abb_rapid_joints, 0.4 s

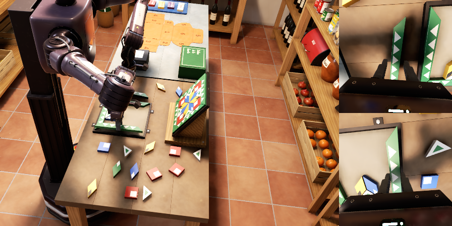R joints 91 45 -124 136 -65 -23 1, 263 -163 49, 1 -1 -100, -9 -100 1, 26. L joints 90 36 -122 130 -65 -20 -12, 278 129 44, 0 0 -100, -22 -98 0, 42. Torso joints 754. Base. Camera 421 -1185 1073, 5 74 -67, 100 0 7
T_ROB_R: MoveAbsJ [90.8,44.7,-123.8,135.6,-65.2,-23.2,0.9], vmax, fine, tool0;
T_ROB_R: g_MoveTo 26.1;
T_ROB_L: MoveAbsJ [90.2,35.6,-121.6,130.5,-65.0,-19.9,-12.3], vmax, fine, tool0;
T_ROB_L: g_MoveTo 42.1;
Set_torso [753.9];
Set_base [0.0,0.0,0.0];

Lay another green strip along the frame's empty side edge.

T_ROB_R: MoveAbsJ [90.6,44.7,-123.7,135.2,-65.1,-22.8,0.3], vmax, fine, tool0;
T_ROB_R: g_MoveTo 19.5;
T_ROB_L: MoveAbsJ [89.8,35.5,-121.8,130.2,-64.7,-20.2,-12.6], vmax, fine, tool0;
